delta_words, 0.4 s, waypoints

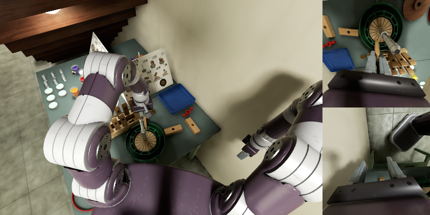R 412 759 253, 0 100 0, -76 -1 -65, 60. L -91 697 428, -1 100 0, -97 -1 -25, 11. Base. Camera 975, 0 82 57, 100 0 0

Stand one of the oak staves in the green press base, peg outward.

R tipaway 0 L right 52 down 32 near 8 ccw 18 tipright 1 close 11 B500500499
